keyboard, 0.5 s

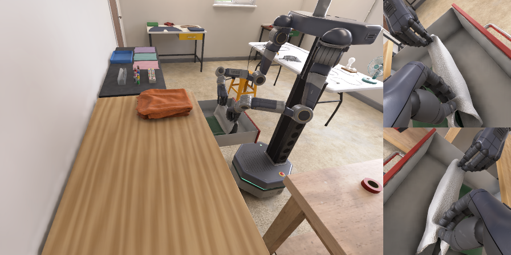R 272 716 1209, 4 100 1, 15 0 -99, 1, tips 15 39 124, 21 57 126, 3 55 126, -12 48 122, -28 50 110. L 318 716 998, 4 100 1, 21 0 -98, 1, tips 15 -38 124, 20 -54 126, 4 -55 125, -12 -48 122, -28 -50 109. Base. Camera 1507, 2 62 78, 100 -4 0

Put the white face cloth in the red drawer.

R> d32 f24 w8 i1 l2 x1 L> d33 f24 w7 l1 x1
